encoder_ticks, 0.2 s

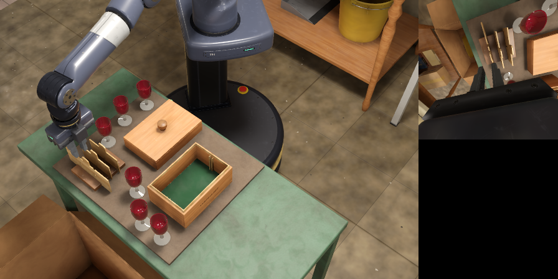R joints 43 67 31 0 82 -82, 533 -448 151, 0 0 -100, -62 78 0, 18. Torso joints 503. Base. Camera 1408 -242 1260, -60 9 -79, 18 98 -2
2542,2805,2405,2046,2984,1116,18,503,0,0,2048

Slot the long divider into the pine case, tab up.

2545,2807,2450,2046,2937,1114,18,503,0,0,2048
